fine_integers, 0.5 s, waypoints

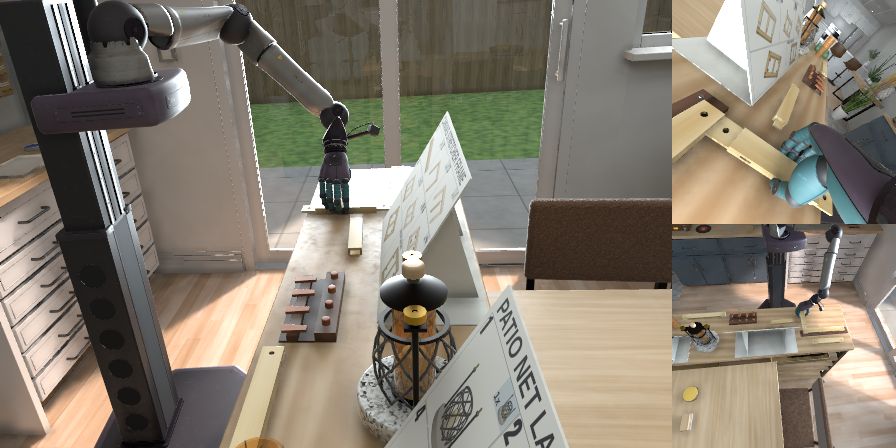R 503 89 15, 3 -2 -100, -8 -100 2, 30, tips 15 24 124, 21 69 125, 4 69 125, -13 69 121, -27 67 110. Base. Camera 518 -1178 552, -3 91 -42, 100 0 -7
50327,8898,1515,31204,-1267,427,3025,1483,2399,12410,2131,6913,12536,414,6937,12455,-1252,6946,12136,-2746,6696,10967,0,0,0

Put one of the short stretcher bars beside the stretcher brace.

51103,9174,1566,31195,-1261,431,1564,1651,5021,11604,2022,5343,12133,467,6171,12203,-1214,6753,12128,-2740,6680,10965,-3,-18,0
